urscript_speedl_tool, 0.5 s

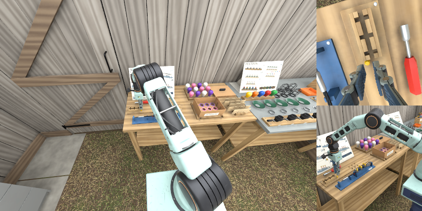R -147 665 620, 0 100 1, -10 -1 99, 19. Base. Camera 726, 0 73 69, 100 0 0

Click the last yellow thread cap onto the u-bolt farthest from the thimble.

speedl(in_tool([-0.003, -0.004, 0.051, 0.00, 0.02, 0.00]), a=5)
rq_move(221)
set_base([0.000, 0.000, 0.000])
